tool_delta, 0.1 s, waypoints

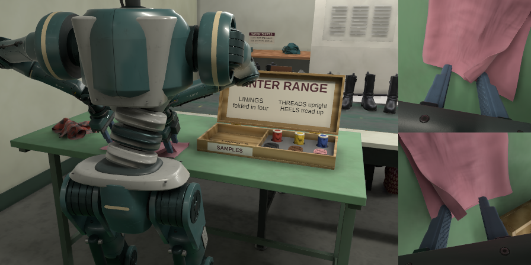R -98 456 1241, 16 88 45, 30 -48 82, 39. L -337 455 1336, 18 88 44, -31 47 -83, 35. Base. Camera 493, 0 31 95, 100 0 0

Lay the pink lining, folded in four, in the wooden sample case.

R500501500501500500508 L500499500499500500511 B500500500
